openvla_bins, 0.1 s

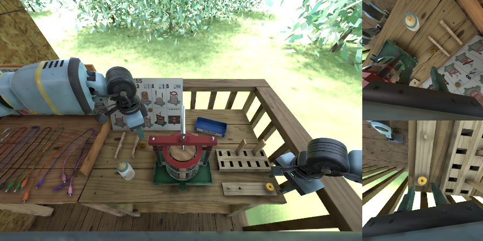R 357 227 477, -1 66 75, -32 -71 63, 42. L -161 40 499, -1 66 75, -46 -67 58, 43. Base. Head 0 48. Camera 589, 0 -67 -75

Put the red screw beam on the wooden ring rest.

128 126 127 128 128 128 97 135 117 116 129 141 144 99 128 128 128 128 128
